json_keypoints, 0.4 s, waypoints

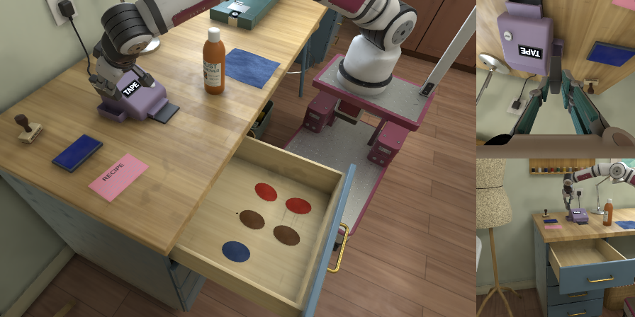R 869 -477 377, -6 -60 -79, 95 20 -23, 22. Camera 1197 125 856, -53 -33 -78, -58 81 5
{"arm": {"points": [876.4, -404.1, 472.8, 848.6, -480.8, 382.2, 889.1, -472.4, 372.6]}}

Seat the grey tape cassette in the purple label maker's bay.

{"arm": {"points": [874.8, -430.9, 440.6, 850.0, -507.6, 349.8, 885.1, -500.6, 341.8]}}
